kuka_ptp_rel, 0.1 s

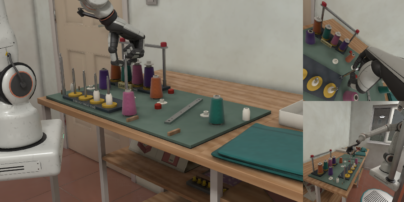R joints -41 -13 128 -21 34 9, 424 318 169, 0 -1 -100, 85 53 -1, 4, tips 25 48 155, 26 85 157, 9 62 105, -14 57 94, -30 56 84. Torso joints 424. Base. Camera 281 -1173 466, 15 95 -28, 99 -17 -3

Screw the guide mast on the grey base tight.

PTP_REL {A1 1.55, A2 0.34, A3 -0.28, A4 7.17, A5 0.02, A6 -10.96}
GRIP(3.9)
